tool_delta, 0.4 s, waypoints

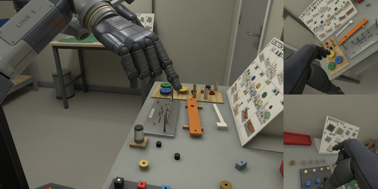R 17 148 368, 31 95 -8, 64 -26 -73, 72, tips 15 -12 123, 16 105 124, 6 44 74, -10 40 66, -22 39 60. L -64 155 916, 0 100 0, -96 0 27, 96, tips 15 12 123, 21 -106 124, 4 -106 125, -13 -107 122, -28 -104 102. Base. Camera 426, -1 42 91, 100 2 0

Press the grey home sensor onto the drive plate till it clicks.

R385453608525478527499t500500500i500500500m500499501r500500500l500500499 L500500500500500500500
